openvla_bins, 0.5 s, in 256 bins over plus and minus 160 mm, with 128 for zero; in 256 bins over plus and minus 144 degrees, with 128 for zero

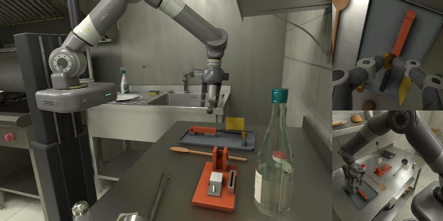R 191 -14 972, -6 98 19, 14 -18 97, 13, tips 0 -18 174, 30 96 176, 0 18 178, -30 96 175. Camera 389, -5 -97 -25

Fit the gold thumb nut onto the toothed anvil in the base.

92 107 70 125 168 134 0 128 126 129 128 128 128 128 134 132 128 128 128
